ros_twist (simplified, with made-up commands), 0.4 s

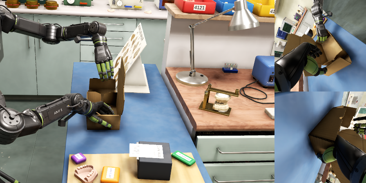R 552 -115 23, 77 -10 -63, 3 99 -13, 5, tips 12 35 123, 21 56 124, 3 54 125, -12 53 121, -28 55 109. L 535 109 148, 23 -5 -97, 2 100 -5, 51, tips 15 -11 124, 21 -78 126, 4 -76 126, -12 -76 122, -27 -81 109. Base. Camera 457 -1359 778, 15 89 -43, 99 -13 8

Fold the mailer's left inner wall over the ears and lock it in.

right_twist: {linear: {x: -0.001, y: 0.001, z: 0.001}, angular: {x: 0.00, y: 0.00, z: 0.00}}
right_gripper: {position: 0.000}
right_thumb: {thumb_x: 0.000, thumb_y: 0.000, thumb_z: 0.000}
right_index: {index_x: 0.000, index_y: 0.000, index_z: 0.000}
right_middle: {middle_x: 0.000, middle_y: 0.000, middle_z: 0.000}
right_ring: {ring_x: 0.000, ring_y: 0.000, ring_z: 0.000}
right_little: {little_x: 0.000, little_y: 0.000, little_z: 0.000}
left_twist: {linear: {x: 0.018, y: 0.119, z: -0.023}, angular: {x: -0.67, y: -0.07, z: 0.02}}
left_gripper: {position: 0.050}
left_thumb: {thumb_x: 0.000, thumb_y: 0.000, thumb_z: 0.000}
left_index: {index_x: 0.000, index_y: 0.000, index_z: 0.000}
left_middle: {middle_x: 0.000, middle_y: 0.000, middle_z: 0.000}
left_ring: {ring_x: 0.000, ring_y: 0.000, ring_z: 0.000}
left_little: {little_x: 0.000, little_y: 0.000, little_z: 0.000}
cmd_vel: {linear: {x: 0.000, y: 0.000}, angular: {z: 0.000}}
